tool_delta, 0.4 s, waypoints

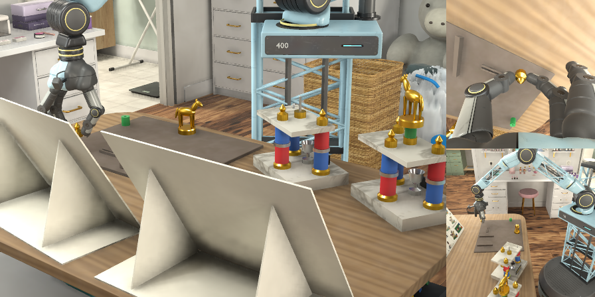R -376 577 1778, 0 100 0, -96 0 27, 21, tips 0 -23 175, 30 97 176, 0 21 178, -30 95 176. Camera 659, -1 34 94, 100 2 0

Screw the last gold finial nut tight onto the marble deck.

R489420471500500486485t500506498i500500500m500490497r500500500
